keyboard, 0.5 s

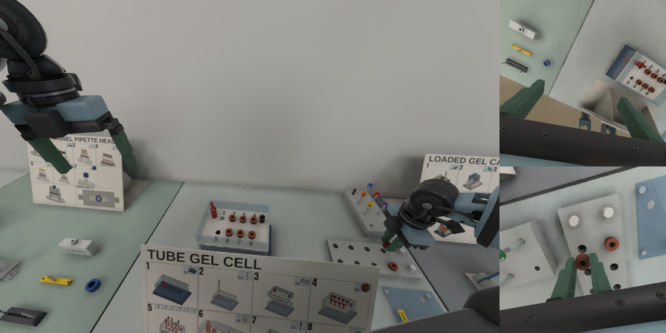R 430 499 269, 0 100 0, -11 0 -99, 21. L -302 193 268, 0 100 0, 99 0 17, 110. Base. Camera 1406, 0 60 80, 100 0 0

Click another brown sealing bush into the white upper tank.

R> a109 r76 w13 x21
